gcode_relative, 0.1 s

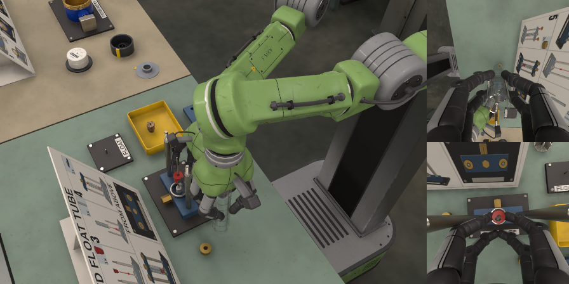R 577 4 87, 38 -2 -92, -5 -100 0, 15, tips 18 -14 146, 18 17 146, -18 6 146, -18 -6 146. L 597 191 263, -1 0 -100, 100 0 -1, 10, tips 18 13 146, 18 -13 146, -18 -12 146, -18 11 146. Base. Camera 819 531 962, -31 -53 -79, -88 48 2

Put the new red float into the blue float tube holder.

T1 G91 G1 X-0.1 Y-0.1 Z-5.4 A0.0 B0.0 C0.0 S0.4
T2 G91 G1 X0.0 Y0.0 Z0.0 A0.0 B0.0 C0.0 S0.0
